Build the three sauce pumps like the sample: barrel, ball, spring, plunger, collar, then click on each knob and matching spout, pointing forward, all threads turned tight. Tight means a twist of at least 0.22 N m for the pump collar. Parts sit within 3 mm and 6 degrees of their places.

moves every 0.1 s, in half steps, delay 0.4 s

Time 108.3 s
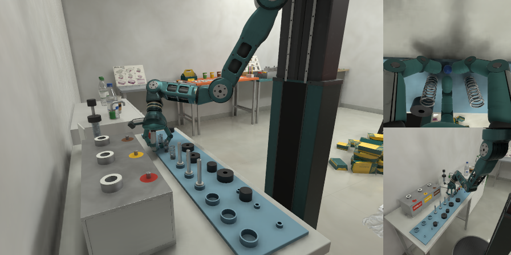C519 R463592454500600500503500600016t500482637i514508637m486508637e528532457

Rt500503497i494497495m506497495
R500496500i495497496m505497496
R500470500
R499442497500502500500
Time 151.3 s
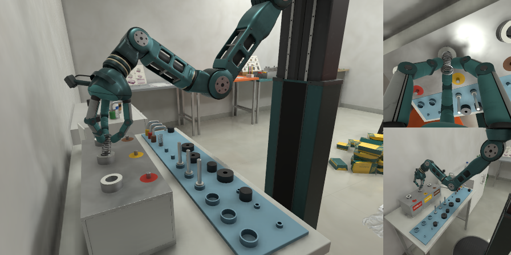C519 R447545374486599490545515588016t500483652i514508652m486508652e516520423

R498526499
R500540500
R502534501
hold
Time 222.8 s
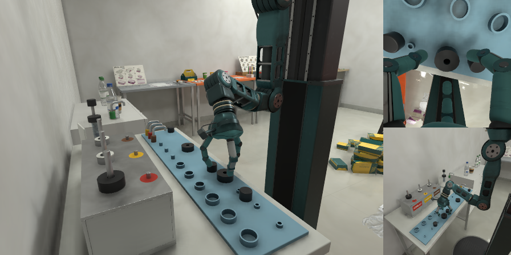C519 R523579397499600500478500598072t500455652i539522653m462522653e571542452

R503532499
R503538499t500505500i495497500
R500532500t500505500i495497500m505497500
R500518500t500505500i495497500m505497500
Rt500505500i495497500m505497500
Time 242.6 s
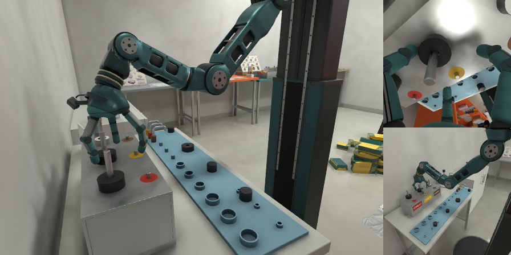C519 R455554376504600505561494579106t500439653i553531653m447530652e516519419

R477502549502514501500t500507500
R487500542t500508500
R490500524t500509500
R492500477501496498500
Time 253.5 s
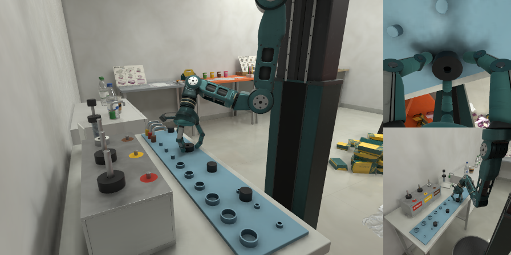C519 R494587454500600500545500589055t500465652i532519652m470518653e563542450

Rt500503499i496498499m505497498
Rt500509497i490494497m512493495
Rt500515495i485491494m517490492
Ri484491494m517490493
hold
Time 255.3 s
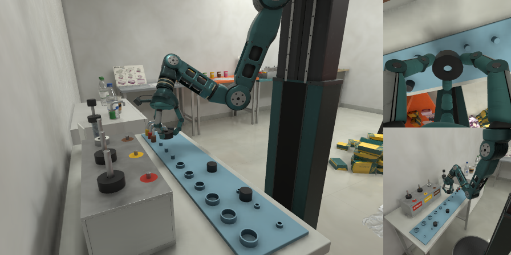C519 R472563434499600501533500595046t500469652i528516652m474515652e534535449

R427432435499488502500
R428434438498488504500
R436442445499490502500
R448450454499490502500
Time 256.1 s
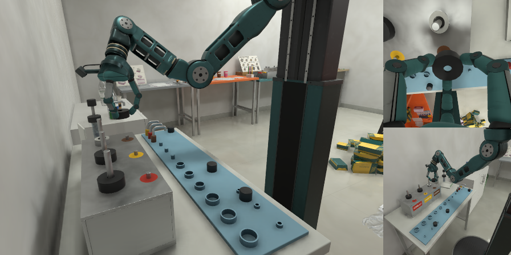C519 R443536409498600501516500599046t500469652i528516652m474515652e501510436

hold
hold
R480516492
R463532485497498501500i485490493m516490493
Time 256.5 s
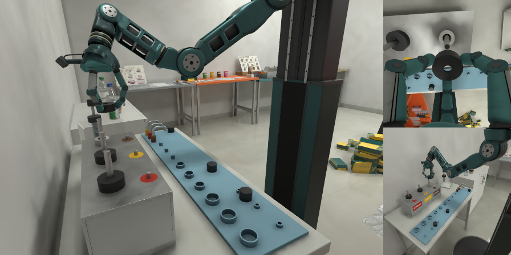C519 R438532404498600501514500599046t500469652i528516652m474515652e498505434

R469538485i485490493m516490493
R487534495i485490494m516490494
R498526499i485490494m516490493
R502522501i485490494m515490493
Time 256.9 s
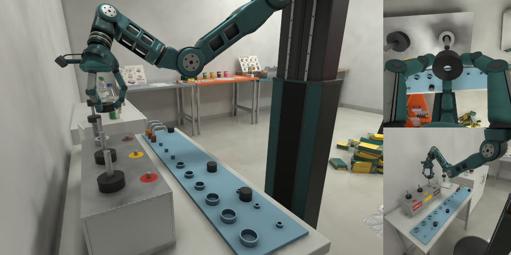C519 R435534403497600500514500599046t500469652i528516652m474515652e497504433

R502522501i485490494m516490493
R500526500i485490494m515490493
R500536500i485490494m515490494
R500544500i485490494m515490494
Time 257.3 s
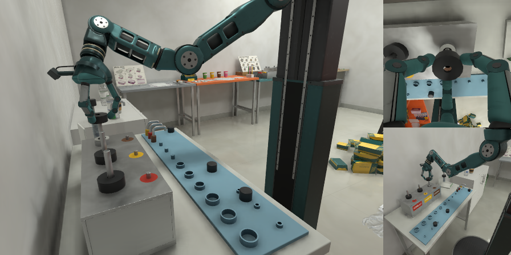C519 R432540402497600499513501599046t500469652i528516652m474515652e497504433

R502544501i485490494m515490494
R500536500i485490494m515490493
R500526500i485490494m515490493
R500520500500508500500i485490494m515490493
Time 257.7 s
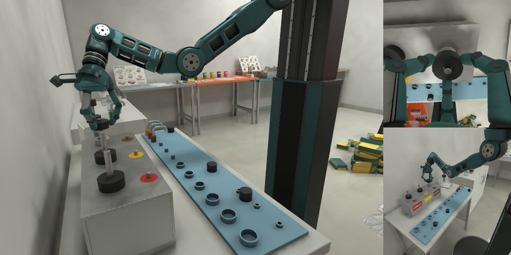C519 R432547402497600499513501599046t500469652i528516652m474515652e499507434

R500512500500544500500i485490494m515490494
R500508500498584499500i486490495m515490494
R503504499496606498500i485489494m515490494
R504502500496604500500i485489494m514490494
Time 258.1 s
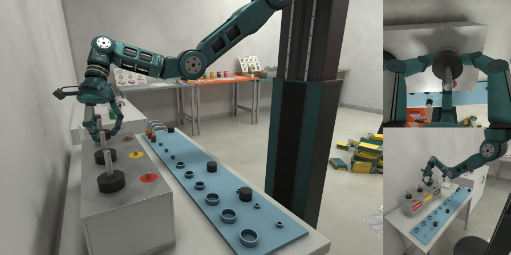C519 R432553402497600499513501599046t500469652i528516651m474515652e500508434

R503502499497568501500t500514495i485489494m514490494
R503502499500530500500i485489494m514490495
Ri485489494m514490495
Ri485489494m514490495
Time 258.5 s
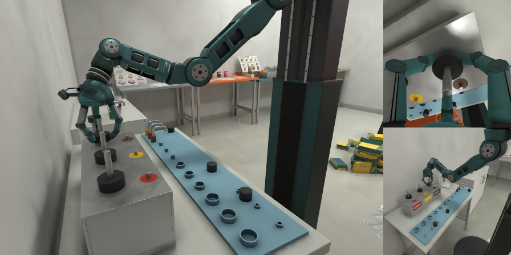C519 R432554402497600499565502576046t500469652i528516652m474515652e507516432

R504502502t500510497i489491496m511493496
R506502502t500504499i496497499m504497499
R505502504501500498500t500499500i501500500m499500500
R507502505t500499500i501501500
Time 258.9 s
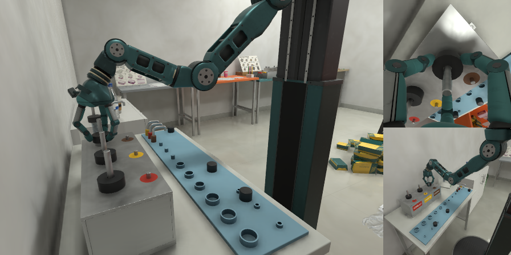C519 R432554402497600500579503561046t500469652i528516652m474515652e508516431

R508502508t500499500i502501500m498501500
R511502511502502496500t500499500i502501500m498501500
R513502516502502494500t500497499i505503500m493504500
R516502520505500493500t500492499i510506500m489506500
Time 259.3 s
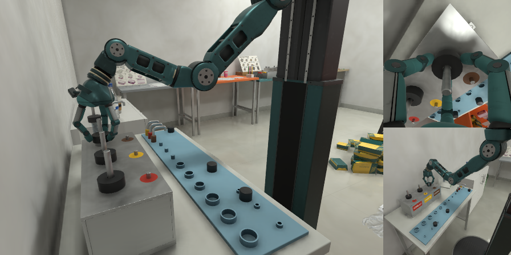C519 R432554402497600500579502561049t500466653i529517652m473515652e508517431

R518502525506500492500t500487498i514508500m486508500
R519502527504502491500t500484498i516509500m484509500
R518500529504504491500t500482498i516509500m484509500
R512500540502506494500t500487499i510505500
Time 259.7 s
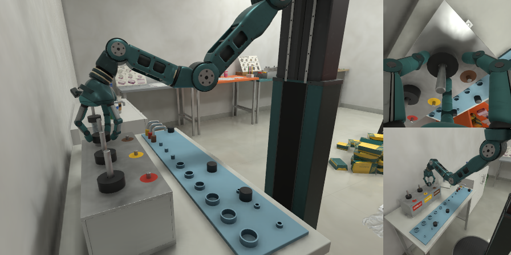C519 R434554404499600501580500561065t500455653i535520652m467519652e509517432

R508500549502508496500i504502500
R519500547501508498500t500500501
R535500536t500504501
R550500516500496500500t500507501
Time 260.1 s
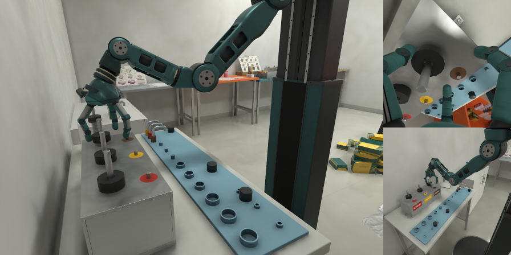C519 R438554410504600503581495559109t500431651i553530652m449529653e509518434

R556500495500488500500t500510501
R551500465501484498500t500511501
R539500438499480497500t500506501
R509502430501482498500
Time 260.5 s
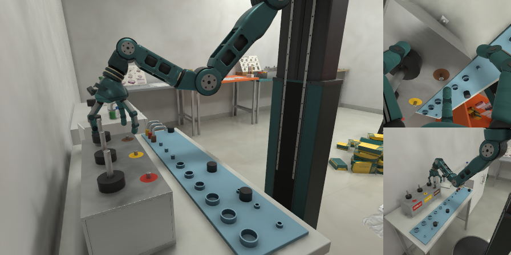C519 R442554419504600503583494555112t500429651i553531652m447530652e514523438

R482502438500486500500t500495501
R458502461500494500500t500492500
R444500483500502500500t500491500
R444500509500510500500t500493500
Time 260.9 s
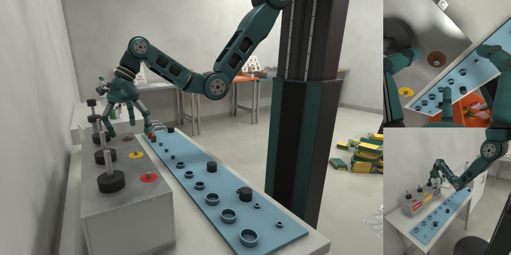C519 R451554411505600504577494563101t500446652i553531652m447530652e518525435

R449498533499516502500t500496500
R468500550500516500500t500501500
R489500556500514500500t500505500
R515500552502510501500t500508501
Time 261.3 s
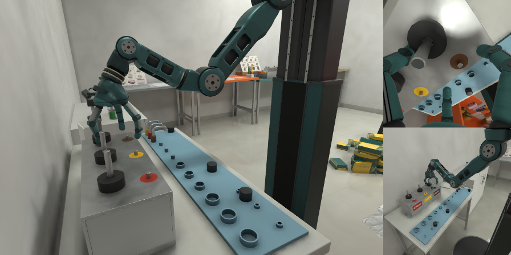C519 R442554405505600504577494564109t500434652i553531652m447530652e511520432

R537500537t500509501
R550498514500496500500t500509501
R555498493498490499500t500508500
R549500466498484499500
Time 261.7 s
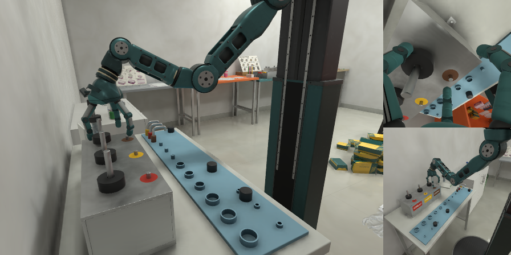C519 R438554415505600503582494556110t500432652i553531652m447530652e510520437

R533500447500482500500
R507498440500484500500t500496500
R484498444500488500500t500494500
R460500460500496500500t500491500
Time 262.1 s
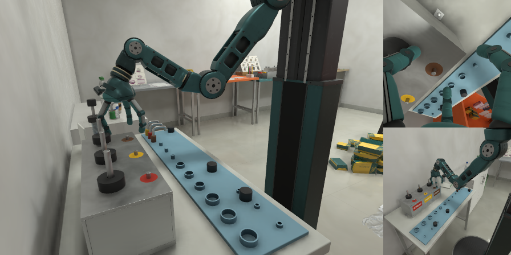C519 R448554417505600503580494559101t500445653i553531652m447530652e517525438

R446500479500504500500t500490500
R442498504499510502500t500490499
R444498531499514502500
R464498550499516502500
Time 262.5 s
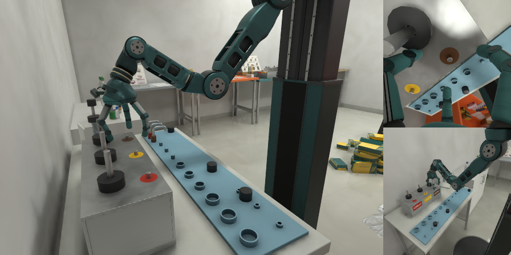C519 R448554406505600504575493566102t500445653i553531652m447530652e515523433

R483498556499516502500t500504501
R494498545t500506501
R496498526502504501500t500507501
R494498510502502501500
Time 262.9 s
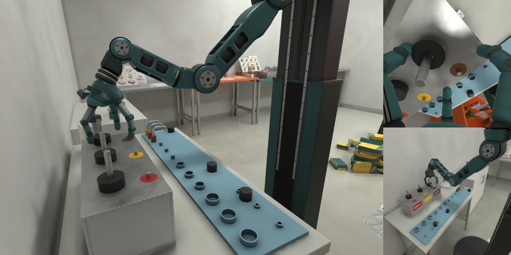C519 R438554409505600503580494560111t500431651i553531652m447530652e509518434

hold
hold
R500500500
R500500494
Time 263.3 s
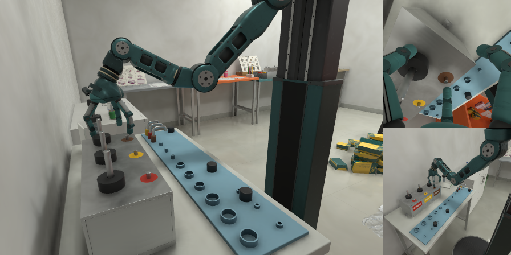C519 R437554416505600503583494556106t500438652i553531652m447530652e509519437

R493500465500494500500
R488500434500490500500
R516498431500486500500
R546500452500486500500
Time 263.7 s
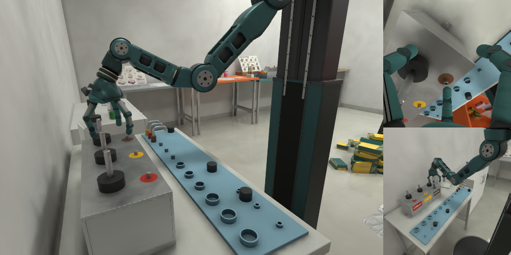C519 R436554416505600503583494556106t500439652i553531652m447530652e509518437

R540500486
R510498513500500500500
R483498530498508499500
R471500538500512500500
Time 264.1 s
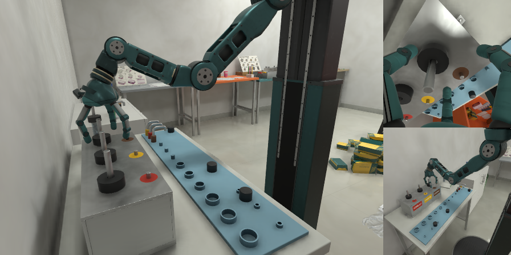C519 R439554404505600504578494563106t500439652i553531652m447530652e510518431

R478500547500512500500t500506500
R493500549500512500500t500508501
R499500543t500508501
R496500524t500508501
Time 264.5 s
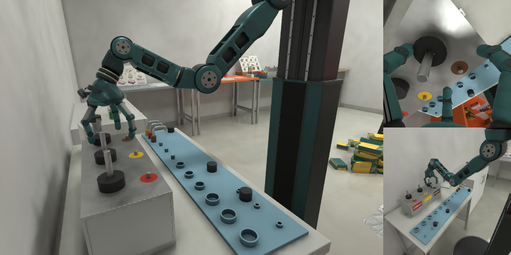C519 R438554407505600503579494561110t500433652i553531652m447530652e510518433

R487500479501496498500t500507500
R484500439502492501500t500501500
R515502433502488501500t500497500
R547502450500486500500
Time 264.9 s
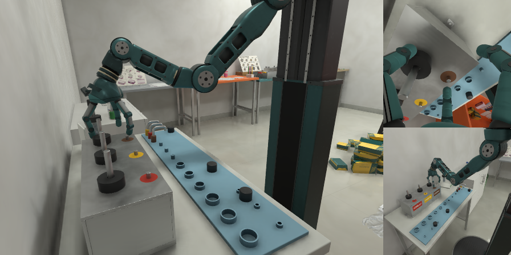C519 R437554415505600503582494556105t500440653i553531652m447530652e509519437

R539500484
R511498511500498500500
R483498530500506500500
R473500539500512500500
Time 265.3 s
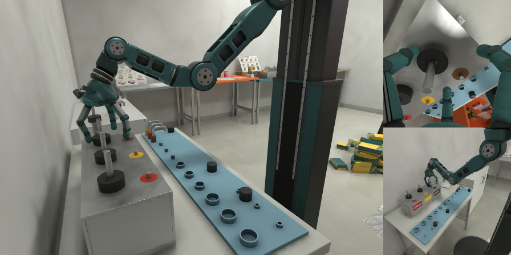C519 R439555404505600504578494562105t500439653i553531652m447530652e510518431

R478500547500514500500t500505500
R493500549501512498500t500507500
R500500541501508498500t500508500
R496500524t500508500
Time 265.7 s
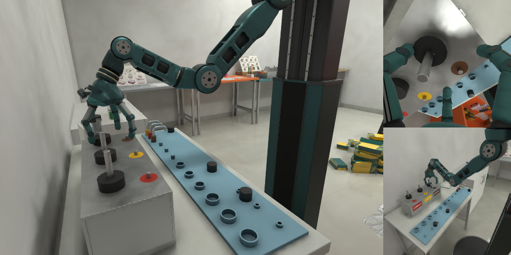C519 R438554407504600503579495561109t500433652i553531652m447530652e510518433

R487502479500496500500
R484500439500490500500t500502500
R515500433500486500500t500498500
R547500450500486500500
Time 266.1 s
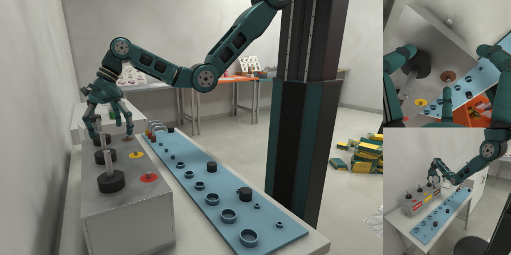C519 R437554415505600503583494556105t500440652i553531652m447530652e509518436

R539500484t500498500
R511498511500500500500t500499500
R483498530500508500500
R471500538500512500500
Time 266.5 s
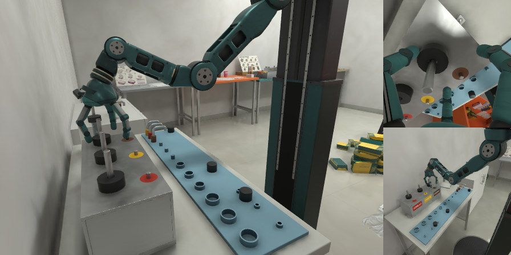C519 R439554404505600504578494563105t500439652i553531652m447530652e510518432

R478502547500512500500t500505501
R493502549501512498500t500506501
R498502540t500507501
R496502524t500508501
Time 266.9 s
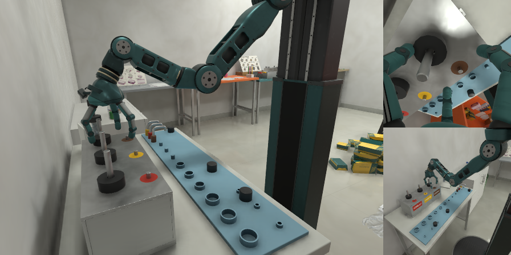C519 R439554407504600503579495561109t500434652i553531652m447530652e510518433

R486500481502496501500
R485500442502492501500
R513500432500488500500t500498499
R547500450500486500500
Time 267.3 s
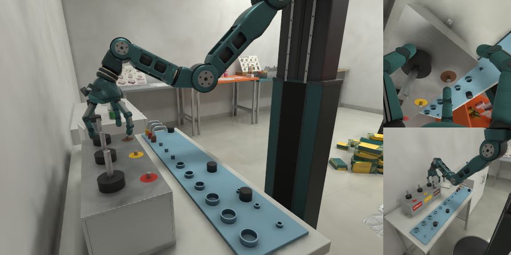C519 R437554415505600503582494556105t500439653i553531652m447530652e509518436

R539498484
R511498511500500500500t500499500
R483500530498508499500
R473502539500512500500
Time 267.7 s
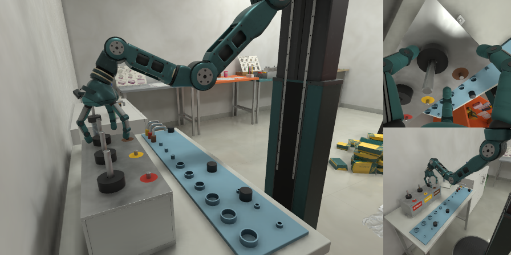C519 R439554404505600504578494562105t500440652i553531652m447530652e510518431

R477500549502512501500
R490500550500512500500t500506501
R497502544t500508501
R496500531501506498500t500508501
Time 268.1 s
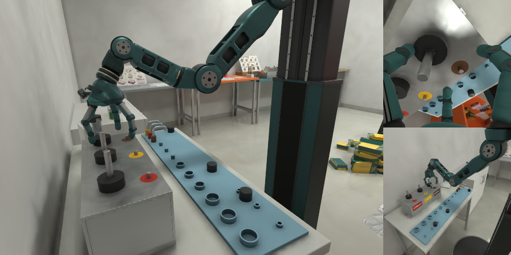C519 R439554407504600503579494561109t500434652i553531652m447530652e510518433

R496500514t500506500
Rt500501500
Rt500498500
Rt500497500
